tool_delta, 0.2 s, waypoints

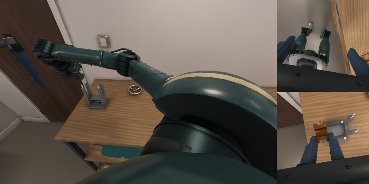R -328 322 491, 3 87 50, 100 0 -6, 24. L -242 126 130, 0 100 0, 58 0 81, 110. Base. Head -54 41. Camera 570, 0 66 75, 100 0 0

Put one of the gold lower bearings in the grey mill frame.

R500501499500500500485 L499500500500500500500 B518504500
